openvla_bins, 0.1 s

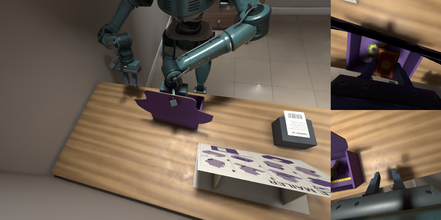R -171 -136 775, 3 73 69, -94 -20 26, 32. L 50 -39 712, 13 46 88, -96 -15 22, 52. Base. Camera 726, -13 -47 -88

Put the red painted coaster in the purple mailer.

128 128 128 128 128 128 75 118 129 129 128 129 131 111 128 128 128
